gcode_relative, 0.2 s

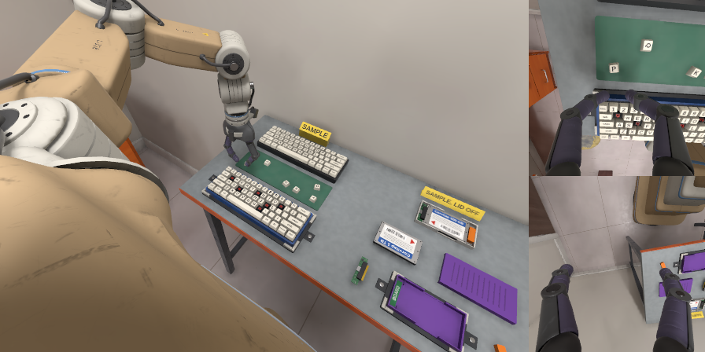R 327 -425 220, 0 0 -100, 0 100 0, 126, tips 0 -74 146, 0 74 147. L 347 468 54, -1 -1 -100, 33 -95 1, 23, tips 0 21 146, 0 -19 146. Base. Head 48 50. Camera 69 57 569, 43 48 -77, 74 -67 0

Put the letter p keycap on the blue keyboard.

T2 G91 G1 X21.4 Y8.6 Z-16.5 A0.0 B0.2 C1.6 S23.8
